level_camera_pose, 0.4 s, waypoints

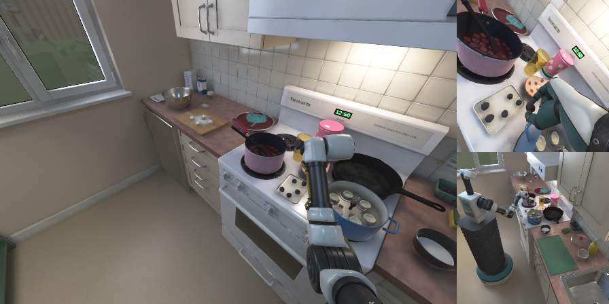R 331 500 515, 0 100 0, 32 0 95, 8, tips 15 31 124, 15 65 125, 7 44 68, -10 41 61, -22 40 56. Base. Head 2 38. Camera 1564, 0 62 79, 100 0 0
R583625379500600500532500595008t500500500i500500500m500500500r500500500l500500500 B500500500 E500500

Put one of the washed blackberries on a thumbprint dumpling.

R610625354501600500568499574000t500504499i501497499
